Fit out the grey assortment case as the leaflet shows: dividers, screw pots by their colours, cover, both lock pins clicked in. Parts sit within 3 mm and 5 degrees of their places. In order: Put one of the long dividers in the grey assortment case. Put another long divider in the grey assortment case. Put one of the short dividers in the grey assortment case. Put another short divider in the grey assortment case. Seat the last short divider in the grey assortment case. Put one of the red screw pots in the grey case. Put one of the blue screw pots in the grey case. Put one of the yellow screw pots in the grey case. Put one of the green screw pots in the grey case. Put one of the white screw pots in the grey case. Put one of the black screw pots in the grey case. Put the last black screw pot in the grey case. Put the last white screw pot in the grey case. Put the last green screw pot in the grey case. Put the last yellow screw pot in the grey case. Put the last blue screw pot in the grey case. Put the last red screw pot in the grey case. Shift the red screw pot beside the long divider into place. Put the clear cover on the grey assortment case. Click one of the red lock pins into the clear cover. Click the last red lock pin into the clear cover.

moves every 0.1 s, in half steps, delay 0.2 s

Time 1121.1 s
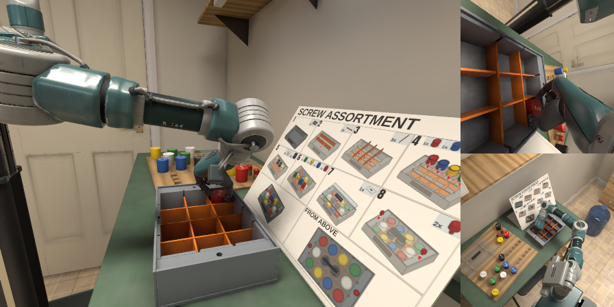C514 R494556374521589540413499549022t515521624i516572625m507545563r489543556l478542550e430497328

Rt500499500i500502500
Rt500498500i500502500
Rt500497500i500503500
hold
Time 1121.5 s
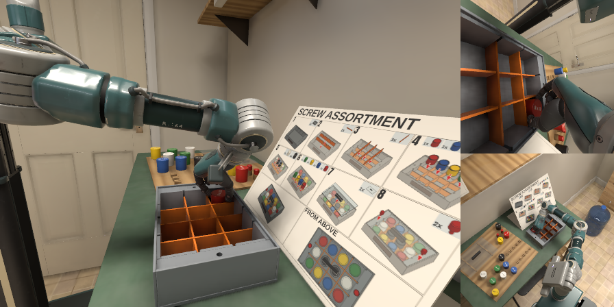C514 R494556374521589540413499549025t515519624i516574625m507545563r489543556l478542550e430497328

Ri500503500
Rt501499500
Rt501499500i501503500
R496486502i501504500
R496462502
R488446520497504499500
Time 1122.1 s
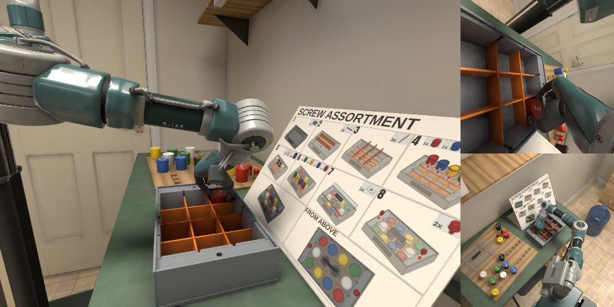C514 R494555374521589540413498549029t515517624i516576625m507545563r489543556l478542550e430496328

R472446555492510502500i499501500m500500501r500499501l500500501
R459460582488516506500i499499500m500499505r500498504l500498504
R452478596487520509500m500498507l501497504
R451492599487522509500m500498508r500499506l501499503e503494501
